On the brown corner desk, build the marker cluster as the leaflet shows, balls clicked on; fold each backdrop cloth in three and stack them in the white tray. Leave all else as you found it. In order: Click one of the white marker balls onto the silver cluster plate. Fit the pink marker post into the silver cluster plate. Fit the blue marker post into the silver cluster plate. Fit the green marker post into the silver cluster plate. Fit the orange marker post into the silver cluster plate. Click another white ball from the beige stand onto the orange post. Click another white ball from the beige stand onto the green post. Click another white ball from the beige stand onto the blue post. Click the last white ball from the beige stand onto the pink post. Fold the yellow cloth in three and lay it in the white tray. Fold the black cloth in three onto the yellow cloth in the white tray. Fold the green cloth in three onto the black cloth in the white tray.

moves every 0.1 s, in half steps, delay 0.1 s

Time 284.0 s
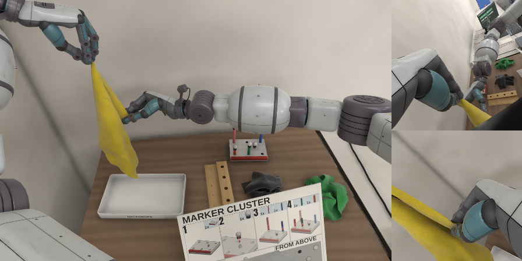C541 R437635427412522458457500590000t519548653i529562655m506560654e605622392 L429577416524597510412526461000t513448652i527445652m506435657e406595315

R508500498501500494500 L494504499
R514498496503500490500 L489506498502502504500
R516494496504502489500 L487508499502504504500
R520496493504502486500 L485510498503504506500
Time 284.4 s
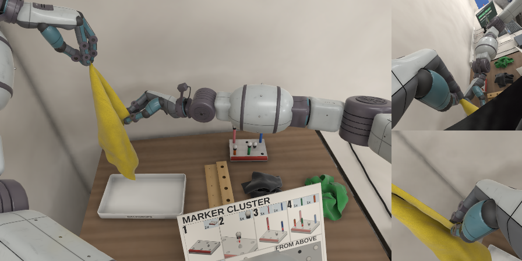C541 R439635426413527459457501590000t520548653i532561655m506560654e607623392 L427578416522597512411525463000t513448652i527445652m506435657e406595314

R522496494504502486500 L485514498503504506500
R524492495505502484500 L483514497503506506500
R523494493506502482500 L482518499503506506500
R523490493505502480500 L480518498505506508500
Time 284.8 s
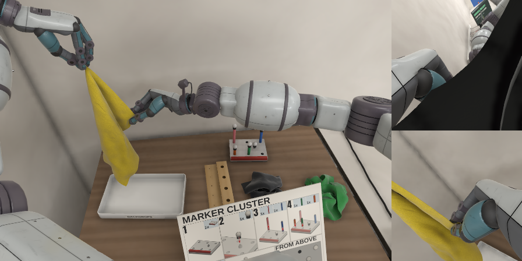C541 R444635425416537461459503591000t520548653i532561655m506560654e611623392 L424581415519597513408522466000t513448652i527445652m506435657e405595314

R526490492505502480500 L480520498505506508500
R525488489506502478500 L480522498505506508500
R525488489506502478500 L482526499505506508500
R524484491506502478500 L480526498506506510500e492502486
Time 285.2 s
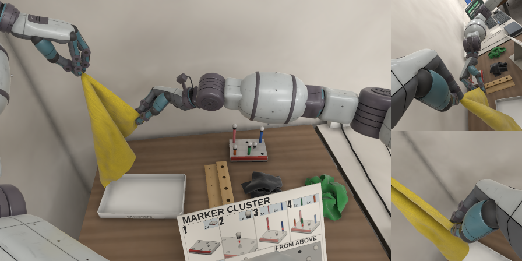C541 R449633423421551465461505592000t520549653i532561655m506560654e614618394 L420586415514598516406519471000t513448652i527445652m506435657e405596313

R524486491507502476500 L480528498506506510500e492502486
R523484488507502476500 L480526498507506509500e494504487
R521480487507502476500 L484528500507508509500
R522484490505502475500 L485532498507508509500
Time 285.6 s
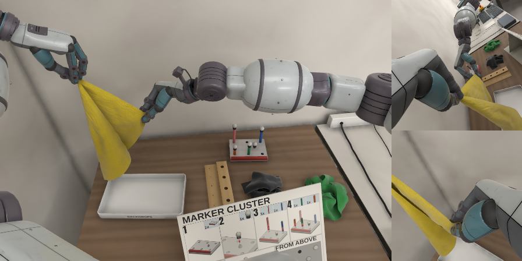C541 R455631421430564469464506593000t520549653i532562655m506560654e616609396 L415591415509598520404514476000t513448652i527445652m506435657e403597310

R520484489506502474500 L487534499504506509500
R518480490506502474500 L485532498504506509500
R517480487507502476500 L487532499507506509500
R516480489507504476500e486442508 L487532499507506509500
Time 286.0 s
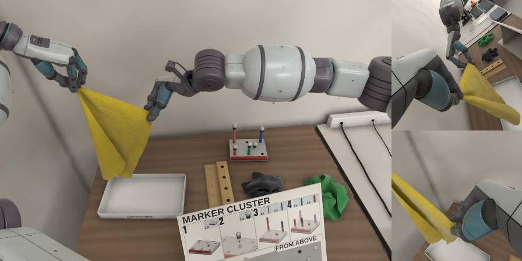C541 R459627419441576473467508594000t520549653i532562655m506560654e615599398 L412598415504597523402508481000t513448652i527445652m506435657e403600308

R516480489507504476500e483442506 L489534498506506510500
R513478489505502475500e479444504 L489530498506506510500
R513480489504502477500e478450501 L491530499505506508500
R511482490505502480500 L491532499505506508500
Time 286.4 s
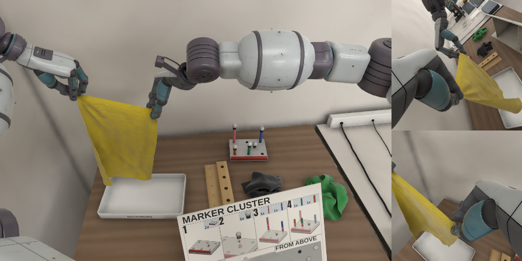C541 R463624417454586478471509595000t521549653i532562655m506560654e612588399 L410605415499596527401503486000t513448652i527445652m506434657e402602305

R510482492507502481500 L493532500505506508500
R510482492505502480500 L494528499505504508500
R508484491504502481500 L494528499503504506500
R505484491505502484500 L494524499503504506500
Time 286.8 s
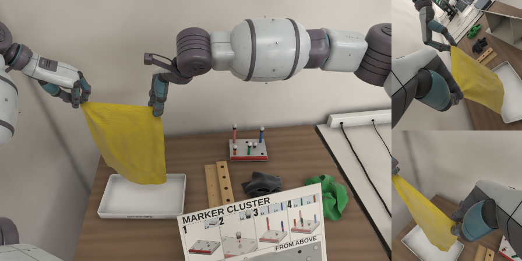C541 R465621415464592482474509596000t521550653i532563655m506560654e607579399 L410611415496595530400499490000t513448651i527445652m506433657e401605303

R506486494504502486500 L496524500504502505500
R506486494503500488500 L496520500504502505500
R506488494503500488500 L496518500504502505500
L495512501502500504500
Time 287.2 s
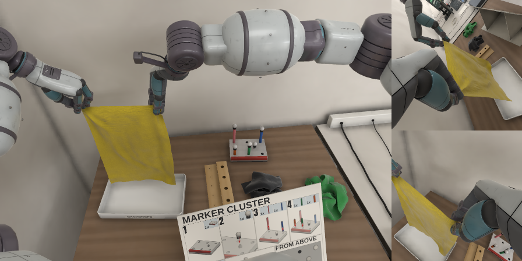C541 R466618414473595484476509597000t521550653i533564655m506560654e603574399 L409616415494594533400496494000t513448652i527445652m506433657e401607301

R503496499502500497500
hold
R504500500
hold
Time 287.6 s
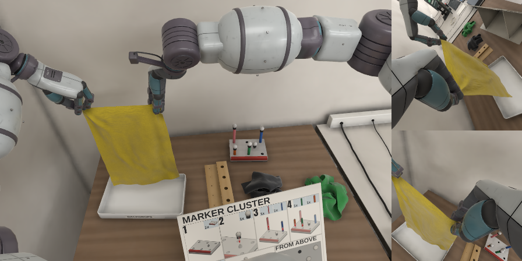C541 R466617413477596486477509597000t521550653i533564656m506560654e601571398 L409617415494594534400495495000t513448652i527445652m506433657e401608300

hold
hold
hold
hold
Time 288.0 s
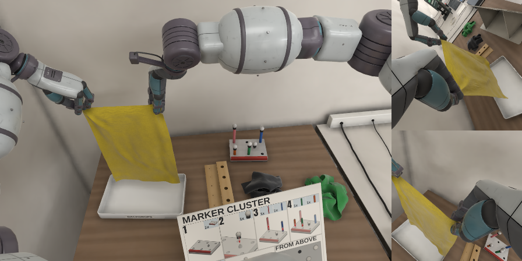C541 R466617413477596486477509597000t521550653i533564656m506560654e601571398 L409617415494594534400495495000t513448652i527445652m506433657e401608300

hold
hold
hold
hold
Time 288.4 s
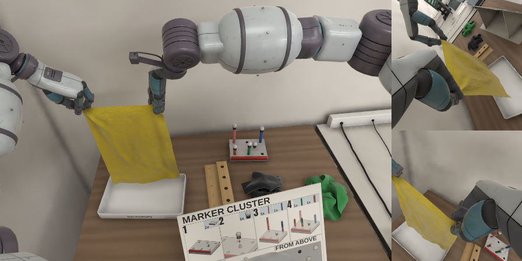C541 R466617413477596486477509597000t521550653i533564656m506560654e601571398 L409617415494594534400495495000t513448652i527445652m506433657e401608300

hold
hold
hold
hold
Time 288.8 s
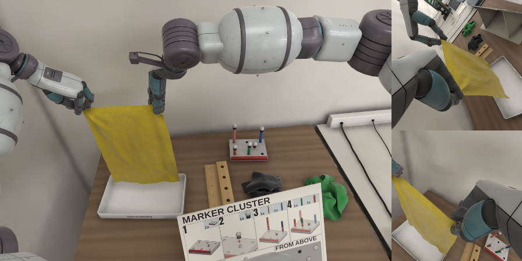C541 R466617413477596486477509597000t521550653i533564656m506560654e601571398 L409617415494594534400495495000t513448652i527445652m506433657e401608300

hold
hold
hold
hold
